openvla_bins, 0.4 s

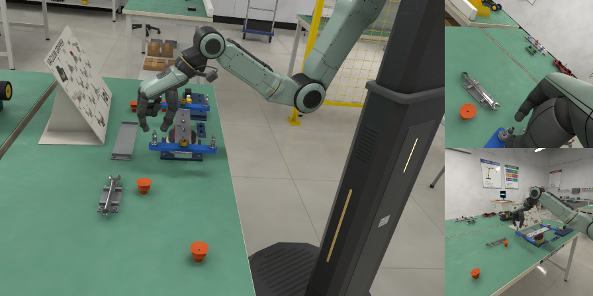R -181 -60 1058, -16 87 47, -94 1 -34, 15, tips 19 33 149, 21 80 150, 8 52 90, -13 49 79. Base. Camera 1432, 11 -87 -48

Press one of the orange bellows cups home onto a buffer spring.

128 128 128 128 128 128 248 128 96 126 136 158 126 128 181 172 128 128 128 128 128 128
